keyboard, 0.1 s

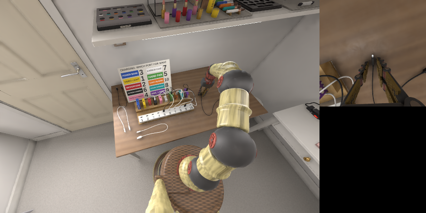R 389 799 609, 0 100 -1, 100 0 -5, 27. Base. Camera 822, 0 86 51, 100 0 0

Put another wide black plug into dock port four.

> f1
